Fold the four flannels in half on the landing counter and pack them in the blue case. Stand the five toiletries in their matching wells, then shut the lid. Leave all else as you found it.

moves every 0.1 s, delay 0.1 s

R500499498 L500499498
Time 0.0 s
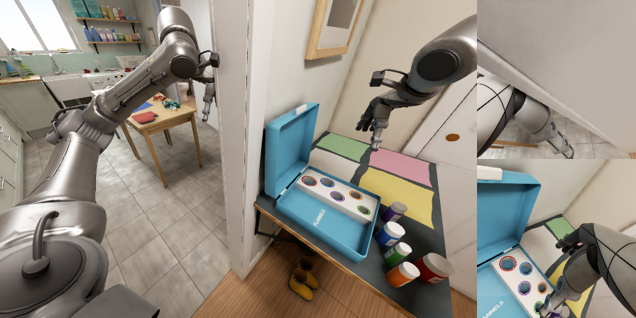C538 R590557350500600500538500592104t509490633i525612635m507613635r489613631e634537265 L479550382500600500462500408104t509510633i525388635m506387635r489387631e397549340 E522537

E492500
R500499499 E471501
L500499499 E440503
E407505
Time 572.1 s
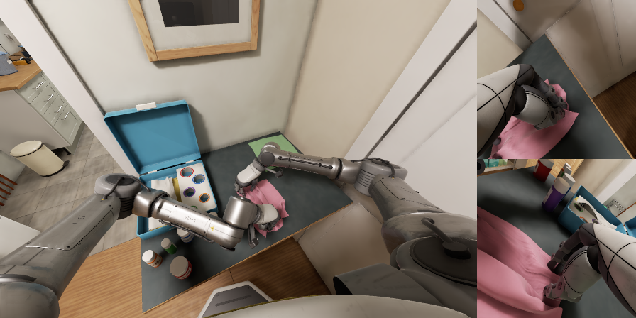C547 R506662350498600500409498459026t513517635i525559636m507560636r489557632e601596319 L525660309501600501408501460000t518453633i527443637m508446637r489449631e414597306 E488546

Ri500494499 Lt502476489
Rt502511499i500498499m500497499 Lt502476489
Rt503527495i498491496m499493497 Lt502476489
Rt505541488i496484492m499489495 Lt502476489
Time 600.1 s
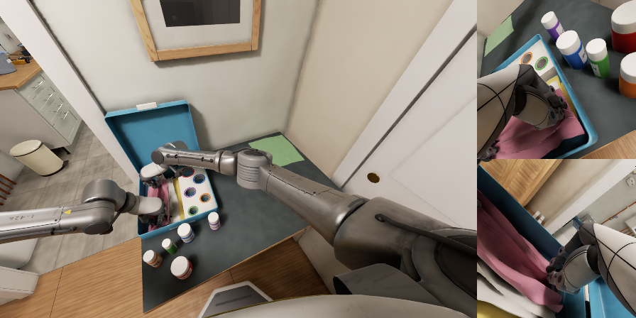C547 R401655355477597509410483460000t516538633i524549634m507549634r489551632e510590324 L418655312484599493410483460000t518453633i527443637m508446637r489449631e347558255 E488546

R504489499500500498500t503525490e499486507 L504490500t502477489
R505486500501500498500t503525490e501486508 L505487501500500498500t502477489
R507483501501500498500t503525490e503487507 L506484502501500497500t502476489
R509481502502500497500t503525490 L508482502501499497500t502476489
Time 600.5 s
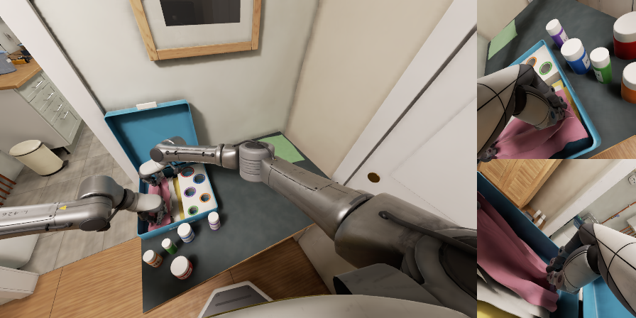C547 R402650355480598510409485460000t516538633i524549634m507549634r489551632e512585327 L420650313487599494409486460000t518453633i527443637m508446637r489449631e347555255 E488546

R510482502502500497500t503525490 L509481502501499497500t502476489
R510482502502500498500t503525490 L510482503501500497500t502477489
R511481503503500498500t503525490 L511483504501500498500t502476489
R512482503503500498500t503525490 L512483504501500498500t502476489
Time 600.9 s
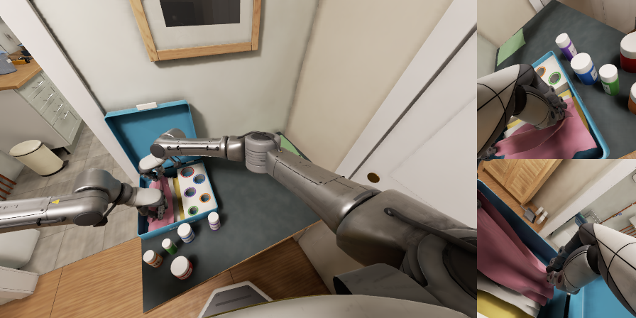C547 R406643357484598513409490460000t516538633i524549634m507549634r489551632e516580332 L423643314492600496409490460000t518453633i527443637m508446637r489449631e347552254 E488546

R513484503503500498500t503525490 L513484504502500497500t502476489
R514485504502500498500t503525490 L513485503502500497500t502476489
R514485504502500498500t503525490 L514486504501500497500t502476489
R515486505502500498500t503525490 L516487506501500497500t502476489
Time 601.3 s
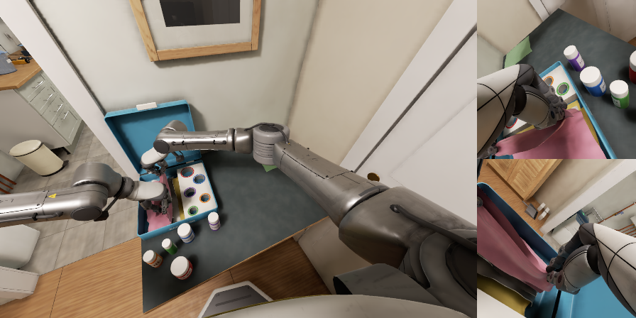C547 R411636359487598517409495460000t516538633i524549634m507549634r489551632e522576335 L429636317496600498409495460000t518453633i527443637m508446637r489449631e347550255 E488546

R517488506503500498500t503525490 L517488506501500498500t502476489
R517489506503500498500t503525490 L517490506501500498500t502476489
R517494506502500498500t503525490 L517494506501500498500t502476489
R517499506501500498500t503525490 L517499505501500497500t502476489
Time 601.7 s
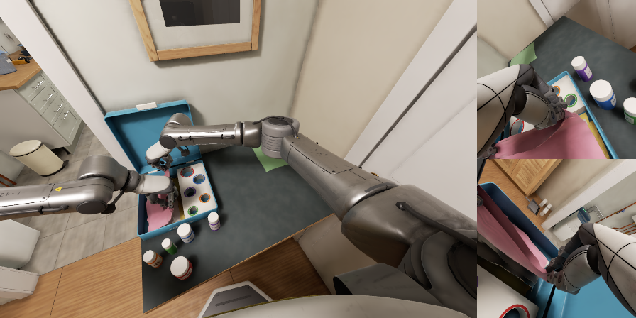C547 R418632362490597521408499460000t517538633i524549634m507549634r489551632e528572338 L435632320499600499409499460000t518453633i527443637m508446637r489449631e348550259 E488546

R516505505500500497500t503525490 L516505505501500497500t502476489
R516510506499500496500t503525490 L516510506502500497500t502476489
R514513506499500496500t503525490 L515513505502500497500t502476489e506517511
R513514505500500497500t503525490 L513515504502500497500t502476489e506516510
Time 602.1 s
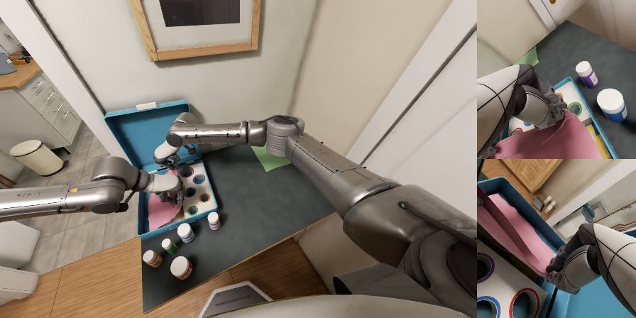C547 R425635365495598521409503460000t517538633i524549634m507549634r489551632e531572339 L442635323504600501409504460000t518453633i527443637m508446637r489449631e350555263 E488546

R511513503500500497500t503525490 L510514503t502476489e505517507
R509512502500500497500t503525490 L508513501501500498500t502476489e504517504
R506509501500500498500t503525490 L506510501501500498500t502476489e503512503
R504507500500500498500t503525490 L504507500t502476489e502508502
